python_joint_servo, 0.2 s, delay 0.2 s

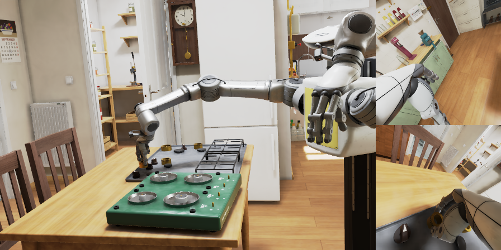R joints 89 52 -106 47 -100 76 -82, 764 -473 56, -1 0 -100, 15 -99 0, 31, tips 15 27 134, 25 75 135, 6 74 135, -11 47 60. L joints 40 129 -32 121 95 -61 58, 472 569 352, 0 0 -100, -85 -53 0, 104, tips 9 10 133, 25 -112 135, 6 -113 135, -11 -113 131. Torso joints 589. Base. Camera 960 1299 539, -23 -96 -18, -97 25 -8
right.servo_j([1.549, 0.916, -1.858, 0.828, -1.743, 1.332, -1.428])
right.gripper.move(0.031)
right.move_thumb(0.015, 0.027, 0.134)
right.move_index(0.025, 0.075, 0.135)
right.move_middle(0.006, 0.074, 0.135)
right.move_ring(-0.011, 0.047, 0.060)
left.servo_j([0.693, 2.259, -0.559, 2.114, 1.662, -1.071, 1.018])
left.gripper.move(0.104)
left.move_thumb(0.009, 0.010, 0.133)
left.move_index(0.025, -0.112, 0.135)
left.move_middle(0.006, -0.113, 0.135)
left.move_ring(-0.011, -0.113, 0.131)
torso.move(0.589)
base.move(0.000, 0.000, 0.000)

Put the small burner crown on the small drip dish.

right.servo_j([1.636, 0.909, -1.844, 0.950, -1.762, 1.348, -1.462])
right.gripper.move(0.016)
right.move_thumb(0.017, 0.056, 0.124)
right.move_index(0.024, 0.060, 0.131)
right.move_middle(0.006, 0.060, 0.129)
right.move_ring(-0.011, 0.046, 0.060)
left.servo_j([0.693, 2.259, -0.560, 2.114, 1.663, -1.070, 1.017])
